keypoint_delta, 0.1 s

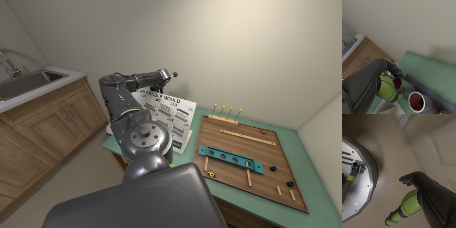R 197 988 -373, -74 67 1, 67 74 -8, 96, tips 15 -12 123, 21 106 124, 4 106 125, -13 107 122, -28 104 102. L -88 465 721, 3 100 5, 63 2 -78, 28, tips 14 -24 124, 23 -63 125, 6 -71 126, -10 -43 56, -22 -42 51. Base. Head 73 42. Camera 1426, 0 67 74, 100 0 0

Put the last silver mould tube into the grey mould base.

R500500500500500500500500500t500500500i500500500r500500500 L501508500490500512508500489t499485496i500502499m500514495r500500500l501501500 B500500500
